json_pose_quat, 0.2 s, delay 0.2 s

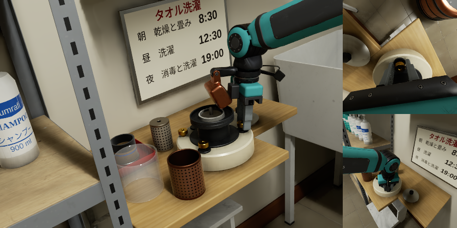R 655 -5 73, 7 12 -99, -88 48 0, 31. Camera 59 667 518, 74 -54 -40, -64 -75 -16
{"arm": {"position": [0.655, -0.005, 0.073], "rotation": [0.059, -0.509, 0.858, 0.034], "gripper": 0.031}}

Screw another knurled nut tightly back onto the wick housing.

{"arm": {"position": [0.659, -0.006, 0.074], "rotation": [0.047, -0.779, 0.623, 0.055]}}
